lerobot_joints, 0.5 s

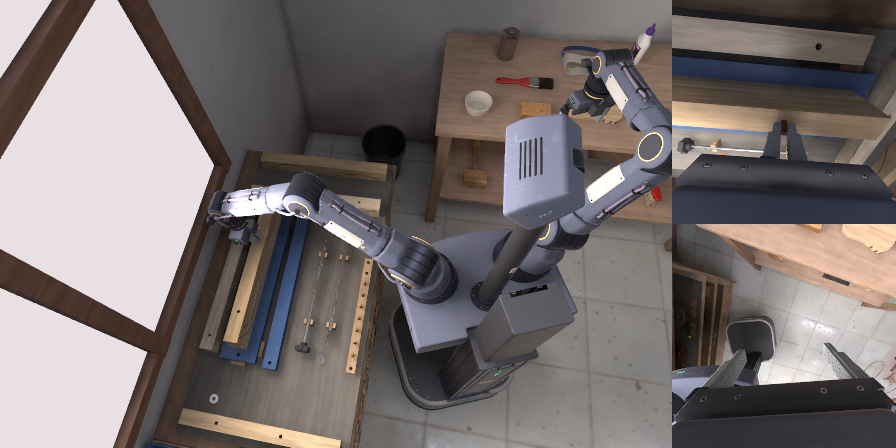R joints 9 -1 -4 98 -20 79 -10, 355 -370 400, 0 0 -100, 0 -100 0, 110. L joints 44 45 -27 59 11 74 3, 335 644 168, -8 -20 -98, 92 -38 0, 8. Torso joints 595. Base. Camera -368 391 1517, 46 -1 -89, -20 -98 -9
{"right_j1.pos": 9.2, "right_j2.pos": -1.3, "right_j3.pos": -4.4, "right_j4.pos": 98.2, "right_j5.pos": -19.9, "right_j6.pos": 78.9, "right_j7.pos": -10.4, "right_grip.pos": 100, "left_j1.pos": 43.8, "left_j2.pos": 45.0, "left_j3.pos": -27.3, "left_j4.pos": 58.7, "left_j5.pos": 11.3, "left_j6.pos": 74.1, "left_j7.pos": 2.9, "left_grip.pos": 8, "t1.pos": 595.3, "forward.pos": 0.0, "left.pos": 0.0, "turn_left.pos": 0.0}

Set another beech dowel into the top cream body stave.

{"right_j1.pos": 9.2, "right_j2.pos": -1.3, "right_j3.pos": -4.4, "right_j4.pos": 98.2, "right_j5.pos": -19.9, "right_j6.pos": 78.9, "right_j7.pos": -10.4, "right_grip.pos": 100, "left_j1.pos": 44.0, "left_j2.pos": 45.5, "left_j3.pos": -27.2, "left_j4.pos": 58.6, "left_j5.pos": 11.4, "left_j6.pos": 73.7, "left_j7.pos": 2.8, "left_grip.pos": 28, "t1.pos": 595.3, "forward.pos": 0.0, "left.pos": 0.0, "turn_left.pos": 0.0}
